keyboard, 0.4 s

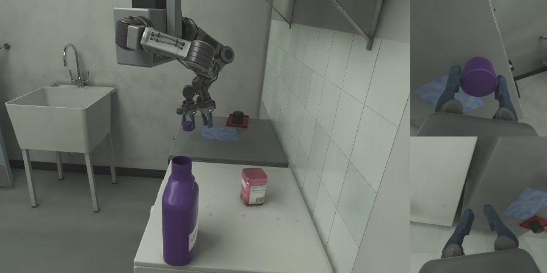R 32 460 1221, 19 97 13, -56 0 83, 18. L -65 558 1449, 0 100 0, -72 0 70, 61. Base. Camera 639, 2 39 92, 100 -4 0

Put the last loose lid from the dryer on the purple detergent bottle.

L> x9 B 15 -39 -6.3
